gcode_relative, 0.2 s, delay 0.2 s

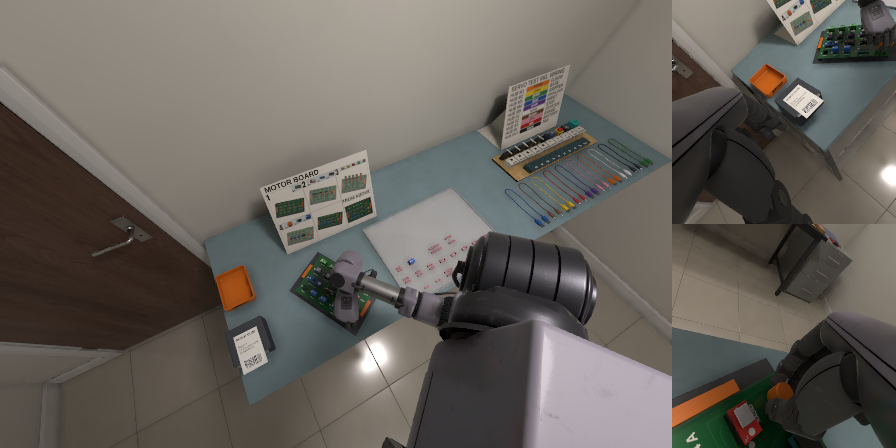R 209 -215 41, -2 6 -100, -40 91 6, 9, tips 16 35 124, 22 60 125, 5 58 125, -12 43 56, -28 40 51. L 346 279 369, -23 8 -97, -55 81 20, 96, tips 15 12 123, 26 -105 124, 5 -106 125, -16 -106 122, -40 -102 103. Base. Head -64 60. Camera 189 -60 936, 22 -45 -87, -90 -44 0

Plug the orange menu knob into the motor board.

T1 G91 G1 X-0.4 Y0.8 Z-0.4 A0.0 B0.0 C0.0 S0.0
T1 M100 (thumb) -2.7 -22.9 11.5
T1 M100 (index) 0.5 11.7 5.0
T1 M100 (middle) 0.0 12.1 7.5
